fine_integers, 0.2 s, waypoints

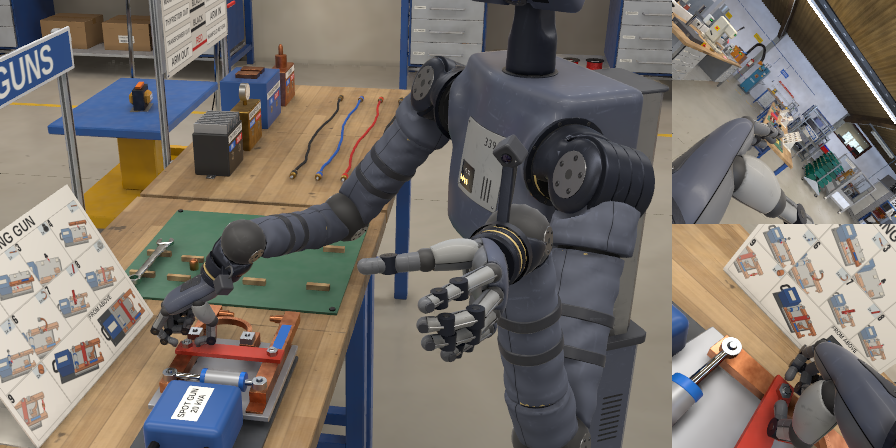R 553 -204 53, 0 -1 -100, 93 -36 0, 15, tips 17 26 106, 17 68 108, 6 43 74, -10 40 65, -22 39 59. L 461 488 501, 100 7 4, 8 -99 -11, 96, tips 15 12 123, 21 -106 124, 4 -106 125, -13 -107 122, -28 -104 102. Base. Camera 737 1124 872, -30 -86 -41, -95 33 -1
55321,-20394,5295,25871,17737,-135,1476,1693,2594,10643,1743,6823,10772,597,4318,7376,-998,4018,6474,-2165,3946,5927,46119,48799,50145,-20935,361,-21627,9600,1503,1196,12309,2111,-10565,12424,397,-10618,12530,-1256,-10691,12154,-2816,-10437,10222,0,0,0

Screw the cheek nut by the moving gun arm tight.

55385,-20291,5382,21282,23173,-43,1470,1692,2665,10609,1744,6809,10765,598,4323,7372,-1000,4024,6565,-2081,3956,5956,46180,48876,50084,-20946,345,-21617,9600,1501,1195,12310,2112,-10563,12425,397,-10616,12531,-1257,-10692,12153,-2816,-10436,10223,-4,-5,-3
